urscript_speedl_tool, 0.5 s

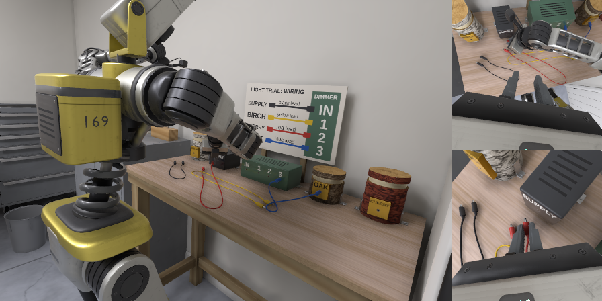R -40 307 1106, -8 82 57, 99 0 14, 11. L -159 57 947, 46 87 21, 41 0 -91, 32. Base. Camera 352, 2 22 97, 100 -7 0

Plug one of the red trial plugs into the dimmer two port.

speedl(in_tool([-0.105, 0.105, -0.145, -0.36, -0.01, 0.51]), a=5) # right
rq_move(255) # right
speedl(in_tool([0.000, 0.000, 0.000, 0.00, 0.00, 0.00]), a=5) # left
rq_move(180) # left
set_base([0.000, 0.000, 0.000])
